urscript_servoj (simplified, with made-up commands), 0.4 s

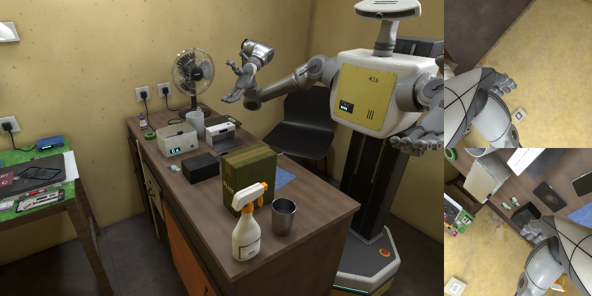R joints 24 51 26 136 -117 96 23, 530 -321 343, 96 22 15, 14 6 -99, 104, tips 8 -21 127, 25 124 128, 7 124 128, -11 125 124. L joints 38 117 -43 139 0 -41 -77, 576 398 480, 85 -11 52, -53 -16 83, 104, tips 8 18 128, 25 -120 130, 7 -121 131, -11 -121 126. Torso joints 633. Camera 1051 578 632, -42 -76 -50, -87 50 -3
right: servoj([0.4215, 0.8971, 0.4564, 2.3796, -2.0472, 1.6746, 0.3995])
right: rq_move(0)
right: set_thumb([0.008, -0.021, 0.127])
right: set_index([0.025, 0.124, 0.128])
right: set_middle([0.007, 0.124, 0.128])
right: set_ring([-0.011, 0.125, 0.124])
left: servoj([0.6672, 2.0387, -0.7421, 2.4217, -0.0055, -0.7229, -1.3404])
left: rq_move(0)
left: set_thumb([0.008, 0.018, 0.128])
left: set_index([0.025, -0.120, 0.130])
left: set_middle([0.007, -0.121, 0.131])
left: set_ring([-0.011, -0.121, 0.126])
set_torso([0.633])

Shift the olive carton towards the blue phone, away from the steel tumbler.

right: servoj([0.4920, 0.8819, 0.3029, 2.3281, -2.0822, 1.7036, 0.7235])
right: set_thumb([0.008, -0.022, 0.127])
left: servoj([0.6987, 1.8093, -0.6796, 2.4416, 0.2365, -0.8563, -1.3668])
left: set_index([0.025, -0.121, 0.130])
left: set_ring([-0.011, -0.121, 0.127])
